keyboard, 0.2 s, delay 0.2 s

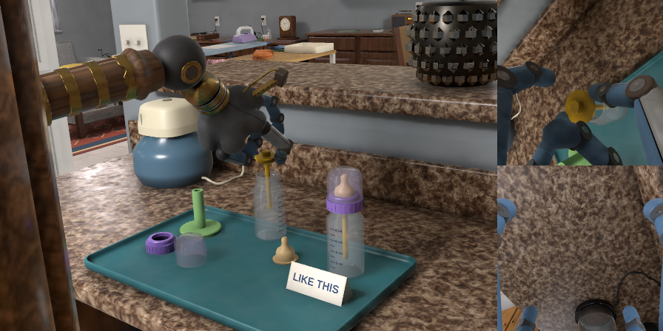R 570 203 723, 0 100 0, 93 0 -37, 195, tips 0 -110 179, 109 0 179, 0 109 179, -109 0 179. L 13 300 1052, 44 69 57, 79 1 -61, 40, tips 0 28 178, 54 0 179, 0 -31 179, 26 0 114. Camera 468, -2 29 96, 100 6 0

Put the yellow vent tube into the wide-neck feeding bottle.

L> f6 x15
